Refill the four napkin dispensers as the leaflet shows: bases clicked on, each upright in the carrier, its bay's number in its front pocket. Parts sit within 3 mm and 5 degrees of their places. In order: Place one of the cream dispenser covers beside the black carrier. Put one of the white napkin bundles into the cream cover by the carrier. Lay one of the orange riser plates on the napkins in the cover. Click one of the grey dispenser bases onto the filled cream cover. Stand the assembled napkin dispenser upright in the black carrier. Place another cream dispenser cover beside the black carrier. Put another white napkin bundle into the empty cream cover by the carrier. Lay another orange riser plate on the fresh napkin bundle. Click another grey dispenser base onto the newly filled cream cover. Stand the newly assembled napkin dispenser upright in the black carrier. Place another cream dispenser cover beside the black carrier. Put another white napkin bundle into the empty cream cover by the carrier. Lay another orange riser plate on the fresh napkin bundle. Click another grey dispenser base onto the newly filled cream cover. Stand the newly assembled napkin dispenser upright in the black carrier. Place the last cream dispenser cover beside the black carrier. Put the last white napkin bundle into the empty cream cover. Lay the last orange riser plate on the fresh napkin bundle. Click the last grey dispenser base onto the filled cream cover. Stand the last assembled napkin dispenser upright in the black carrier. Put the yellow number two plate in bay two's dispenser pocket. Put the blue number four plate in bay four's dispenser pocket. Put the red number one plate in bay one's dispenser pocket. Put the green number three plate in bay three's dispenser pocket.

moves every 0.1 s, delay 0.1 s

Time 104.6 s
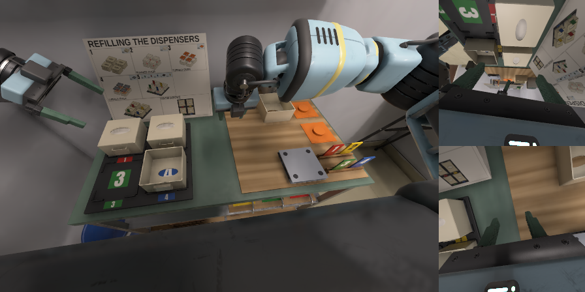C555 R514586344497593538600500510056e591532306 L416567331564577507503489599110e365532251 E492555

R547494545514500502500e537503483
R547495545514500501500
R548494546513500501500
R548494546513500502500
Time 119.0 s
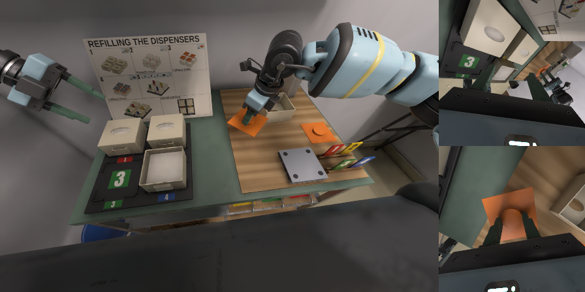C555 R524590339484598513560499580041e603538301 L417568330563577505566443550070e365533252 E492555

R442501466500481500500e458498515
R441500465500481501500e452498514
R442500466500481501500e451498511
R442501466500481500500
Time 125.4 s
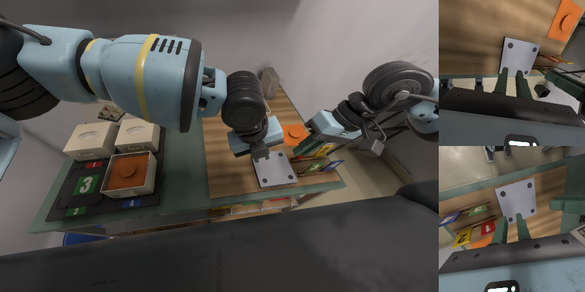C555 R558589306466594497407466491019e639542262 L530590302537593504592463511018e435521293 E492555

hold
hold
hold
hold
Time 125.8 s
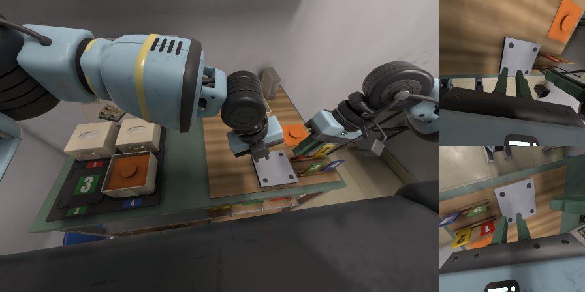C555 R558589306466594497407466491019e639542263 L530590302537593504592463511018e435521293 E492555

hold
hold
hold
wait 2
R501511500 L501510500
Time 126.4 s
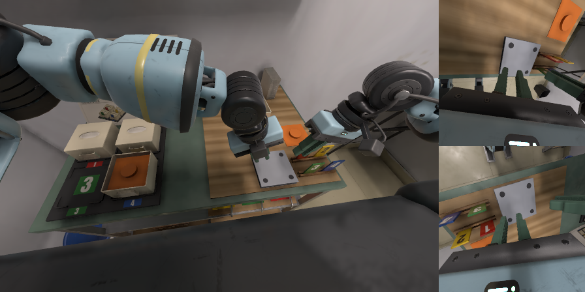C555 R558589306466594497407466491019e639542263 L530590302537593504592463511018e435521294 E492555

R502522501500499500500 L501521501
R503530501 L502529501
R502531501 L502531500
R501527501 L501528500500499500500e506512502
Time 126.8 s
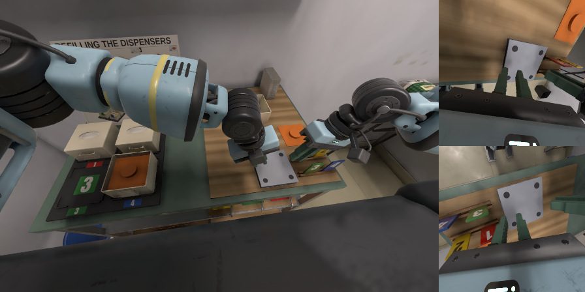C555 R559599306466594496407466490019e639544262 L531600302537593504592463510018e436525294 E492555

R500521500 L500522500
R500515500 L500514500500500500500
R500510500500500499500 L500509500
R498503500 L503503501
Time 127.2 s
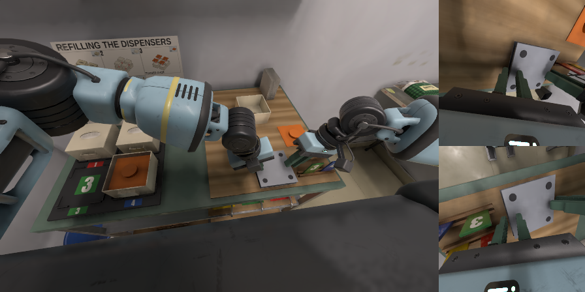C555 R559608306466594496407466490019e639547263 L531609302537593504592463511018e438531296 E492555

R495501499 L505501501
R494500499 L505500501
R495498500 L504498501
R493490499 L501490500
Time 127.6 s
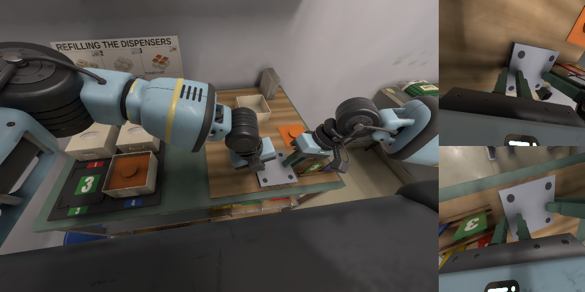C555 R558608306467594497406467490020e638548264 L532609303536593504592464511019e440532296 E492555

R489482499 L496482499
R475481498 L482480498
R461484497 L467483498e464484495
R449488496e475503539 L456487498
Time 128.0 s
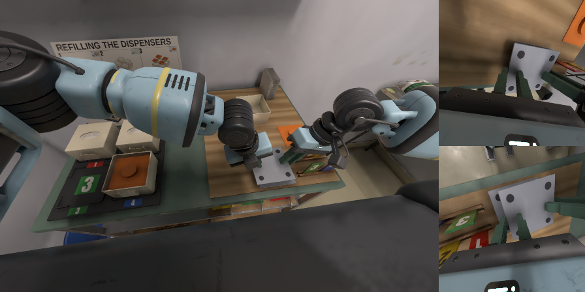C555 R551602306468595497406468490021e636547268 L526603302535593504593464511019e435528295 E492555

R444490496e467501544 L451489497
R443490496e462501544 L450490496
R442491496e457501542 L449491496
R442491496e454500539 L449491496
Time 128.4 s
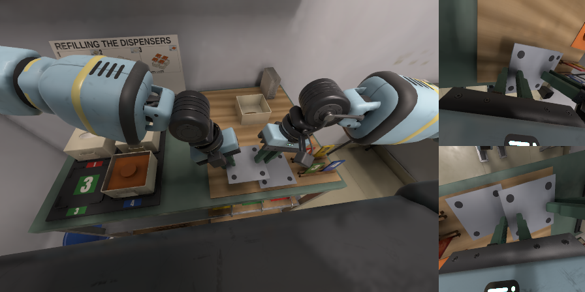C555 R529597305468595497406468490021e624547285 L505598301536593504593464511019e415522291 E492555

R443491496 L449491497
R443492495 L450492496
R442491495 L449491496e452500466
R442490496 L449491496e455502463
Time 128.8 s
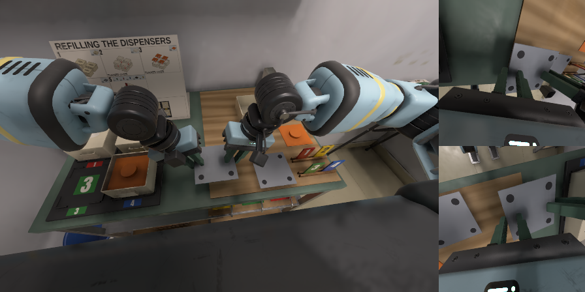C555 R507594304468595497406468490021e603547300 L482595300536593504593464511019e393522280 E492555

R442491496 L449491497e458503460
R442491496 L449491497
R442491495 L449490496
R442490495e446492506 L449491496
